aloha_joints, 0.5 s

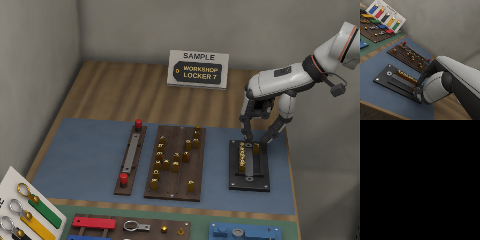R joints 48 -11 122 33 66 -106, 472 -210 57, 15 5 -99, 95 26 16, 6, tips 22 47 176, 22 85 178, 9 64 89, -14 61 80, -31 60 72. Torso joints 285. Base. Camera 170 947 799, 34 -79 -51, -91 -41 3
[0.836, -0.185, 2.133, 0.575, 1.153, -1.857, 0.04, 0.022, 0.047, 0.176, 0.022, 0.085, 0.178, 0.009, 0.064, 0.089, -0.014, 0.061, 0.080, -0.031, 0.060, 0.072, 0.285, 0.000, 0.000, 0.000]

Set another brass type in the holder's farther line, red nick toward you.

[0.600, -0.281, 2.158, 0.395, 0.741, -1.038, 0.05, 0.022, 0.047, 0.176, 0.022, 0.085, 0.178, 0.009, 0.062, 0.101, -0.014, 0.058, 0.089, -0.030, 0.056, 0.080, 0.285, 0.000, 0.000, 0.000]
